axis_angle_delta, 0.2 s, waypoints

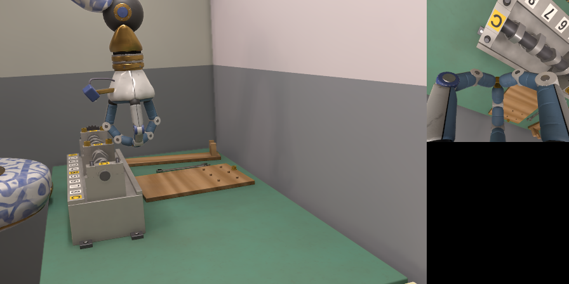R 409 -176 163, 1 0 -100, -3 100 0, 8, tips 0 -13 132, 11 5 131, -10 6 132. Base. Camera 306 -1027 353, 29 93 -22, 95 -30 -4

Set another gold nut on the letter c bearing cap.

position: -3.9 -2.0 0.1; rotation: 0.00 0.03 1.00 15.5; gripper: 0.0; thumb: 0.0 0.4 -0.2; index: -0.4 -0.3 -0.3; middle: 0.5 -0.3 -0.3
